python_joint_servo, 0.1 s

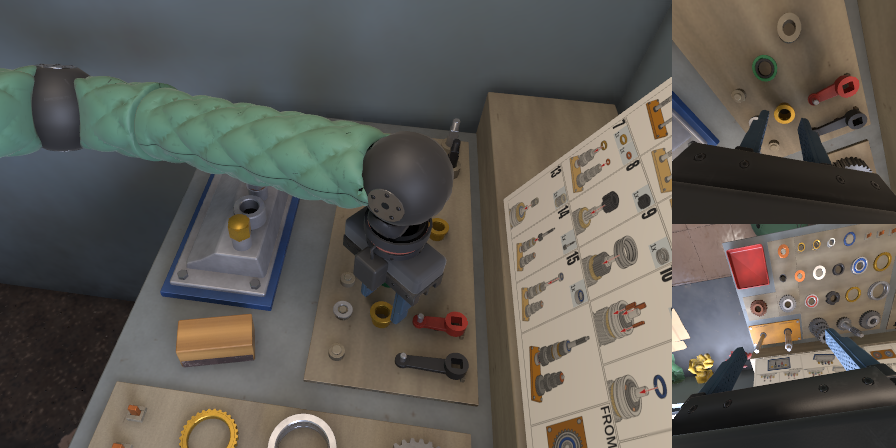R joints 109 42 -88 118 -71 96 -103, 633 -105 400, 0 0 -100, 0 100 0, 110. L joints 39 54 -34 99 63 -103 -107, 761 468 50, 0 0 -100, 71 -70 0, 42. Torso joints 666. Base. Camera 710 112 601, -2 65 -76, 100 6 2
right.servo_j([1.896, 0.740, -1.536, 2.054, -1.246, 1.681, -1.806])
right.gripper.move(0.110)
left.servo_j([0.673, 0.936, -0.595, 1.729, 1.107, -1.804, -1.866])
left.gripper.move(0.042)
torso.move(0.666)
base.move(0.000, 0.000, 0.000)

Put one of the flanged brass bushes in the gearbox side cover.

left.servo_j([0.658, 0.932, -0.603, 1.718, 1.095, -1.782, -1.873])
